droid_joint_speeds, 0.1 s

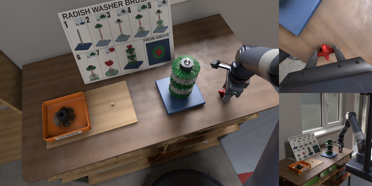R joints 22 50 85 0 44 -88, 501 -179 23, 0 -1 -100, 92 -40 0, 53. Torso joints 455. Base. Camera 191 171 718, 47 -1 -88, -14 -99 -6

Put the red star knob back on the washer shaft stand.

[-0.01, -0.35, -0.02, 0.00, 0.36, -0.17, 0.64, 0.000, 0.000, 0.000, 0.00]
